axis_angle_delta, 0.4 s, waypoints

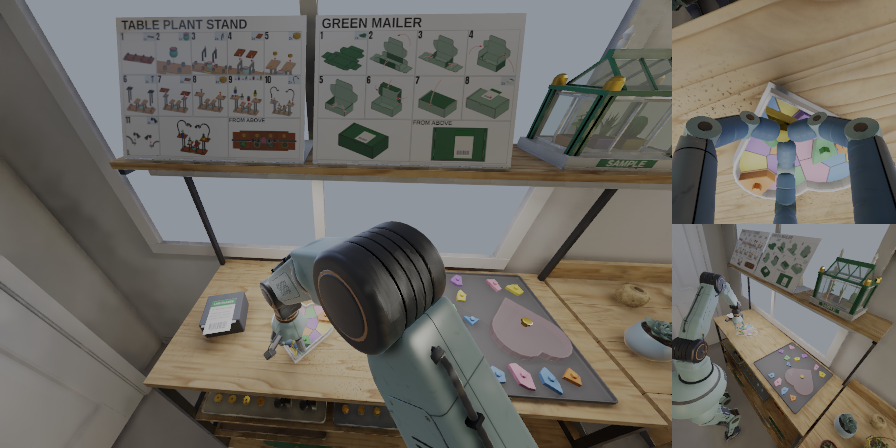R 385 360 50, 0 -2 -100, 74 68 -1, 9, tips 0 -13 132, 10 7 132, -9 8 132. Base. Camera 57 216 722, 81 5 -58, 6 -100 0

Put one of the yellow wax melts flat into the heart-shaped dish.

position: 0.1 0.2 -0.5; rotation: 0.94 -0.35 -0.02 0.5; gripper: 0.0; thumb: 0.0 0.5 -0.3; index: -0.9 -0.5 -0.7; middle: 0.7 -0.6 -0.5
base: 0.0 0.0 0.0
